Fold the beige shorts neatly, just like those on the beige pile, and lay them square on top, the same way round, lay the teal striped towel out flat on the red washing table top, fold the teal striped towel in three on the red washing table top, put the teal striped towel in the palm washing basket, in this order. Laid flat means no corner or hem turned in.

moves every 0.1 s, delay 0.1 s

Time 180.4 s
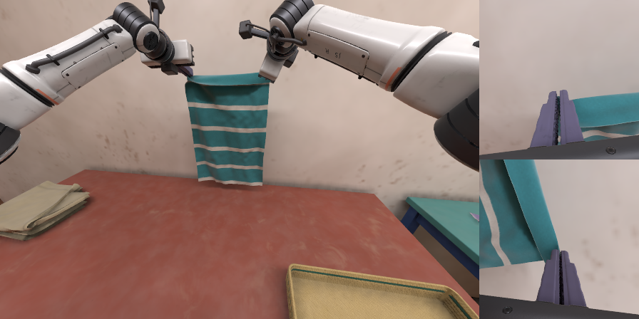C528 R527498404504527596540411523002e561510281 L457498414508525596600495493004e412519297 E508527

hold
hold
hold
hold
hold
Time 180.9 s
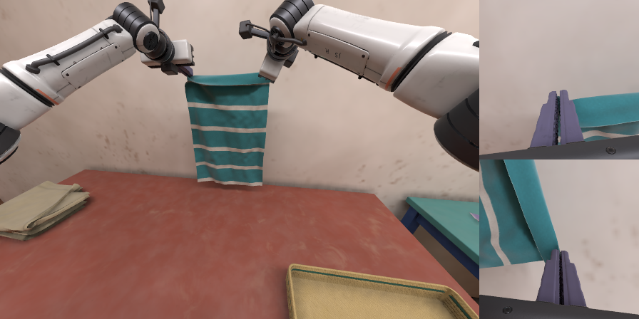C528 R527498404504527596540411523002e561510281 L457498414508525596600495493004e412519297 E508527

hold
hold
hold
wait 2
R501506501 L499506500
R501513500499500500500 L499514500499499500500
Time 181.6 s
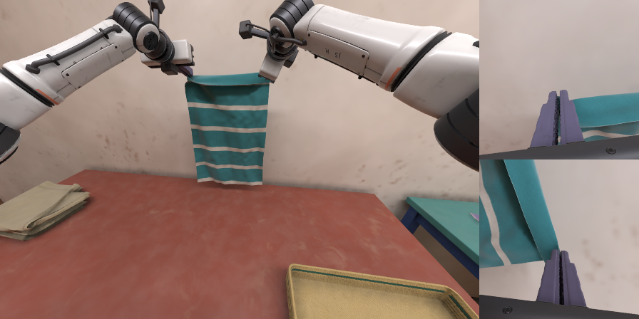C528 R527498404504527596540411523002e561510281 L457498414508525596600495493004e412519297 E508527

R500521500498499500500 L499522500498499499500
R501527499497499500500 L500527498497500499500e492508500
R500529495495498500500 L499528495495499499500e493505499
R499527490493498500500 L498526491493497499500e494503498
R498522482492498500500 L497522483492497500500
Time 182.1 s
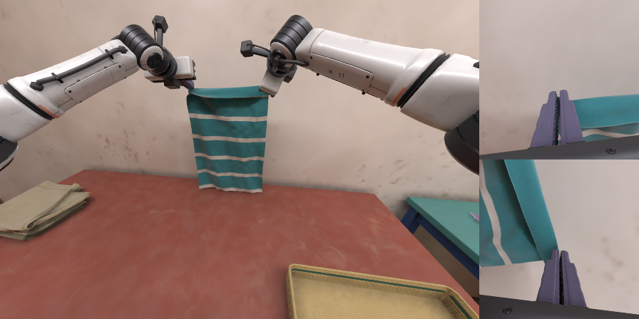C528 R527510403502532595539413528002e568513282 L457510413507530595600493495005e408522297 E508527

R497517477492497500500 L496518477492497500500
R497515475493497500500 L496516475492496499500
R497517475493498499500 L497517475492496499500
R497518476493498499500 L497518476493497499500
R497518477493498500500 L496519477493497499500
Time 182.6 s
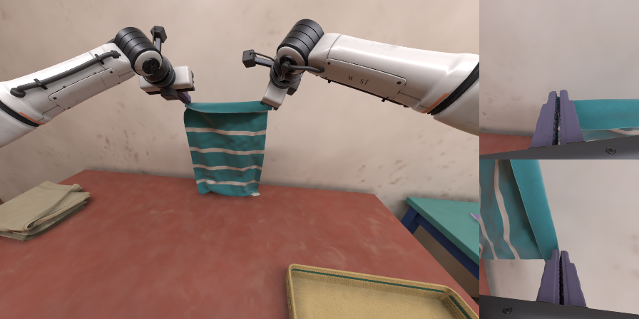C528 R526521392497544590538417542002e578514280 L455521401502543590600491502004e403524295 E508527

R496519477494498500500 L496519478494497499500
R497520478494498500500 L497519478495497500500e491500494
R497520478495498499500 L497520478495498500500
R497519478495498500500 L497519478495498499500
R497519478495499500500 L496520478494497499500
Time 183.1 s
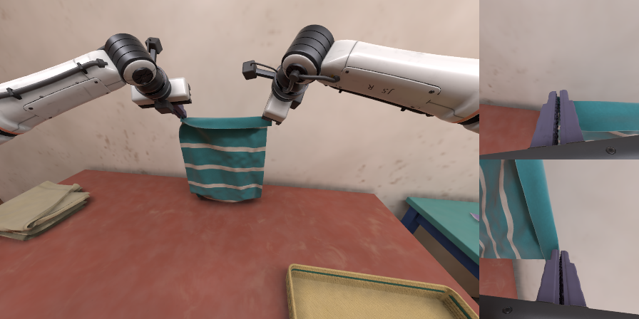C528 R524532379494553585535422552002e586515278 L453532388498552585599491508004e397525291 E508527

R497520478494499500500 L497520478493497499500
R497521478493498499500 L497520478493497499500
R497521477492497499500 L496520478493497499500
R496521478492498500500 L497521478492497499500
R496521478493498500500 L497521478492497499500
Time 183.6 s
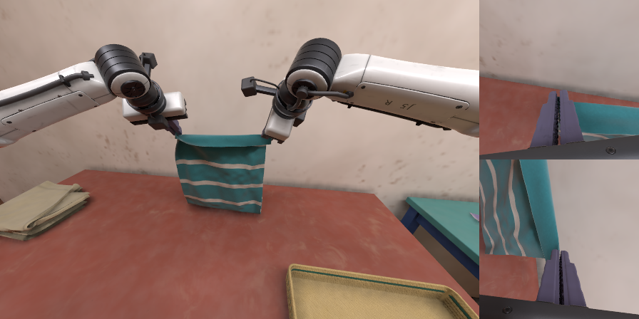C528 R522542368492561579533427560002e591517277 L451542377495561579598490514004e393528289 E508527

R497520478493498499500 L497521478493497498500e494501495
R497520478493498500500 L497521478494497498500
R497521478494498500500 L497520478494497499500
R497522479494499499500 L497521478494497499500
R497521479494499499500 L497521479494498499500
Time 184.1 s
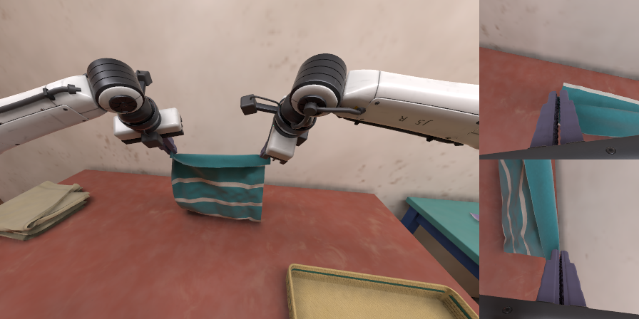C528 R520554354488571569531436571002e595519276 L449555363492571570597490522004e390530287 E508527

R496520478494498500500 L496520479494498499500
R497520478494498500500e505502498 L497520479494498499500
R498521479495499500500 L497521478494497499500
R497520479495499500500 L497521478495497499500
R497521479495498500500 L497520479495498499500
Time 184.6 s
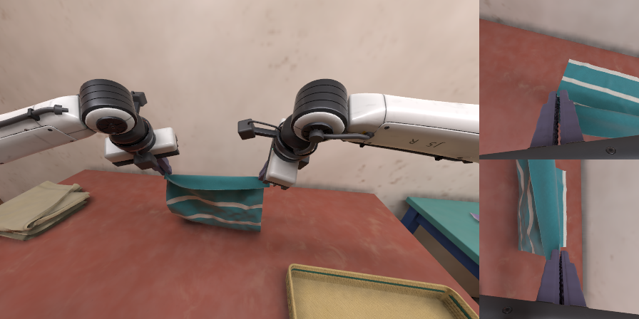C528 R518566342487578562528443577002e597521275 L447566351491578561596490527004e386533284 E508527

R497521479495498500500 L497520479495498499500
R497520479495499499500 L497520480495498499500e493502493
R498516483496499499500 L497516483496498499500
R498511488497499500500 L498511488497499500500
R499506494 L500506494
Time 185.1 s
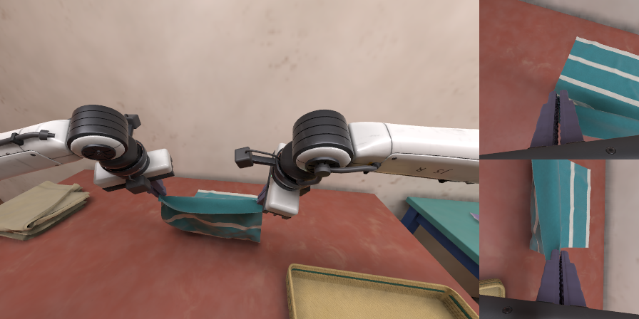C528 R516577331486583554526450583002e599524276 L446577340490583555594491532004e382535281 E508527

R500502498499500500500 L500502498499500500500
R500500500
hold
hold
hold
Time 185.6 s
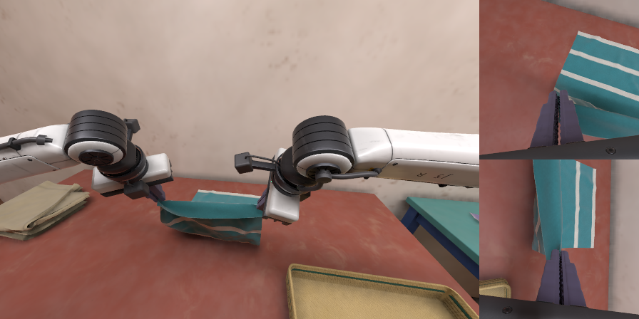C528 R516578329486584553526452584002e599525276 L445578339490584553594491532004e382536280 E508527

hold
hold
E502508
E506531
E510560
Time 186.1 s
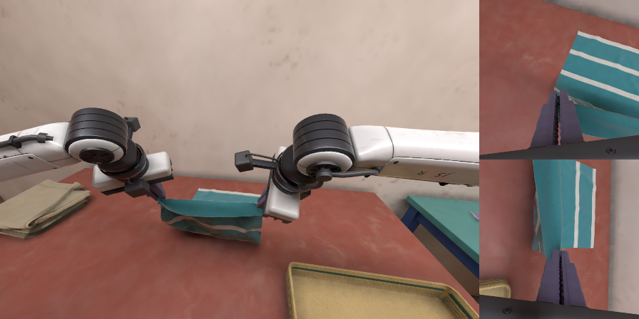C529 R517578329486584553526451583002e599525276 L446578339490584553595491531004e382535281 E508528

E513580
E513579
E510556
hold
hold
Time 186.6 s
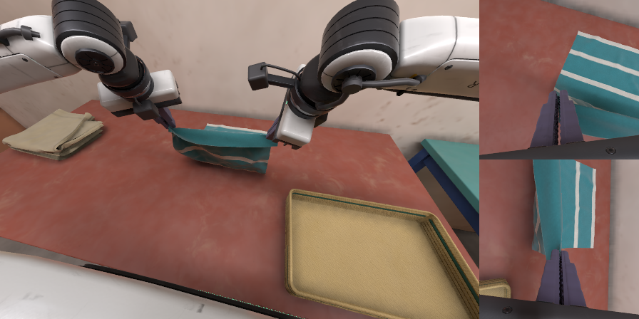C550 R523569331489584554531451582002e602516272 L453570344493584554596491526004e386527290 E512549

hold
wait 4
R500500501 L500500501
R500500503 L501500503 B498500500
R501500504 L501500504 B496500500
R501500505 L501500505 B494500500
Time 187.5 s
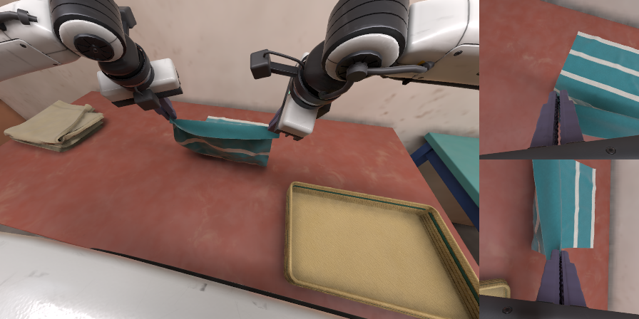C551 R523569332489584554531452582002e602516272 L453569345493584554596491525004e386527291 E512550

R502499507 L501500507 B492500500
R502500509 L502500509 B491500500
R502500509 L502500510 B490500500
R502500511 L503500511 B489500500
R502500512 L503500512 B487500500
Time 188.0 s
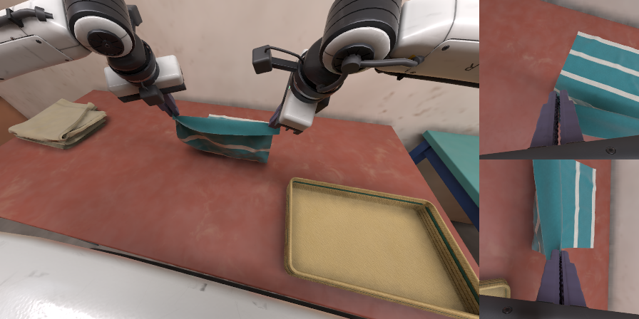C551 R524569336489584554532452582002e601517273 L454569350493584553596491525004e388527293 E512550

R503500513 L503500513 B486500500
R503500514 L503499514 B486500500
R503500515 L503499515 B485500500
R504500516 L503500516 B484500500
R504499515 L503500515 B484500499
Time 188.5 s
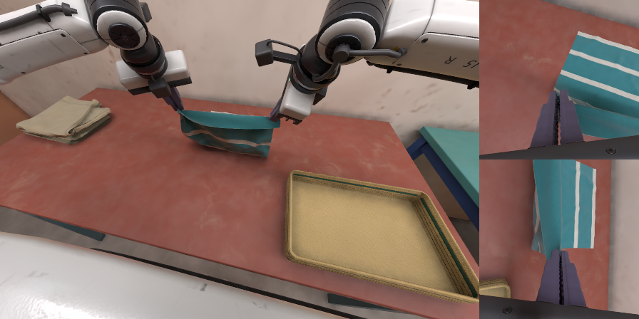C551 R526569343489584554531452582002e600518274 L456569357493584553596492526004e391527296 E512550

R503499515 L503500515 B485500499
R503500516 L504500516 B485500500
R503500516 L503500516 B484500500
R503500514 L503500514 B485500500
R503499513 L503499513 B486500500
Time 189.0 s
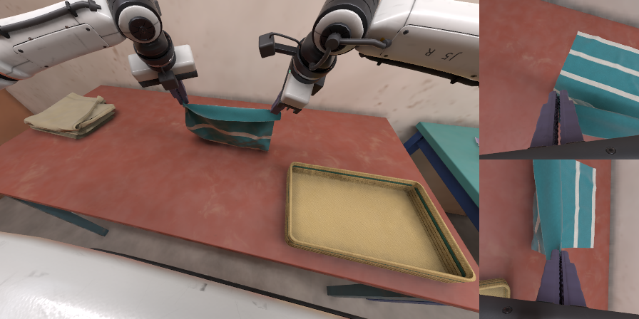C551 R528569352489584553531452582002e598519276 L458569366493584553596492526004e396527299 E512550

R503500513 L503500514e507496504 B487500500
R503500512 L503500512 B487500500
R502500511 L502499510 B488500500
R502500510 L502500509 B490500500
R502500509 L502500509 B492500500
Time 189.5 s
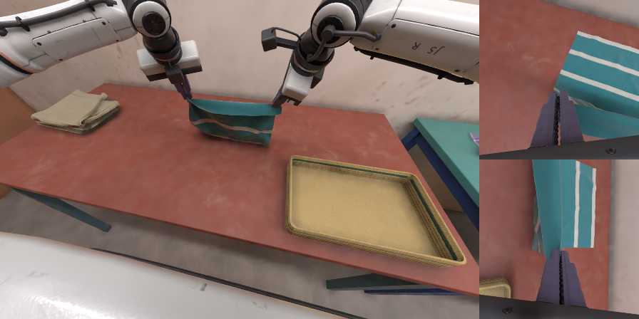C551 R529569359489584554531452582002e596520277 L460569373493584553596492525004e399526302 E512550

R502500507 L501500507 B493500500
R501500505 L501500505 B495500500
R500500503 L501500503 B497500500
hold
R501500501 L500500501
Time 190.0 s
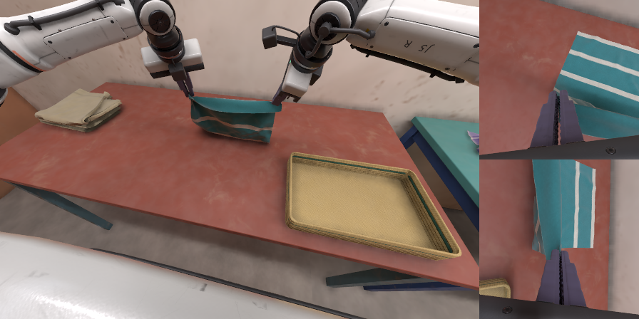C551 R530569363489584554531451582002e594521278 L460569377493584554596491525004e401526303 E512550

hold
hold
hold
R500500500
hold
R499502498499500500500 L499502498499500500500
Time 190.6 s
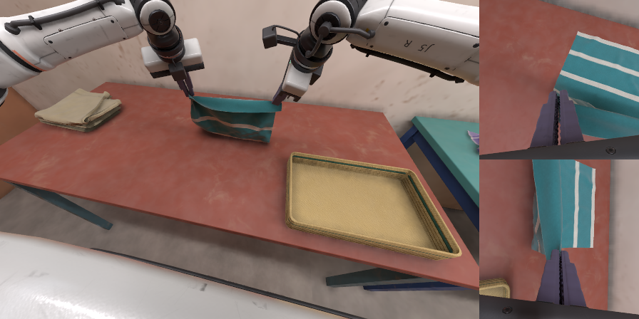C551 R530569363489584554531451582002e594521278 L460569377493584554596491525004e401526303 E512550

R498506493497499500500 L498506493497499499500
R497510487495499501500 L498510488496498499500
R497514483494498501500 L497514483494498499500
R496516480493498501500 L496516480492498498500
R495517479492498501500 L495517479492498498500
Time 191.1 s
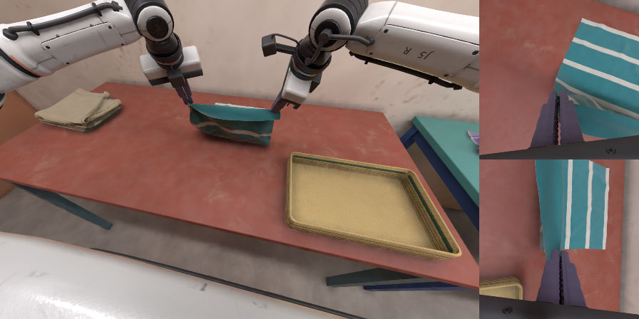C551 R529574357487587547530458586002e595522278 L459574370494588547596492528004e400527302 E512550

R495518479491498501500 L495517479492498498500
R495518479491498501500 L495517479492497498500
R495517479492498501500 L495517479491497498500
R495517479492498500500 L496516479491498498500
R496516479492498500500 L495516480492497498500
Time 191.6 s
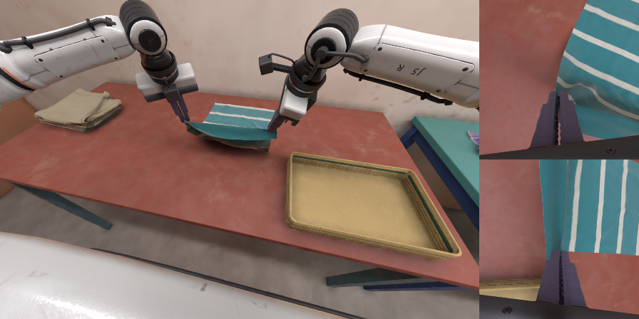C551 R526583345484593533528472592002e596526278 L456583359495595532594493534004e396531300 E512550

R495516479492498501500 L495517479492497499500
R496517479491498501500 L495517479491498498500e492502494
R496516479491498501500 L495516479491497497500
R495516479490498501500 L496515479491497497500
R495516479489498501500 L496516478490497496500
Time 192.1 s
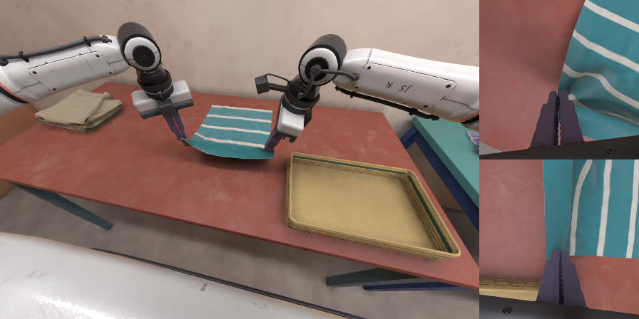C551 R523593333482597517524488596002e597530278 L454593347498599516591495540004e392534297 E512550

R495516479489498502500 L496516478489497496500
R495516478489497502500 L495516478489497496500
R495515478489497501500 L496515479489496495500
R495515478488498501500 L496515479489496495500
R495515479488498501500 L495515478489497495500
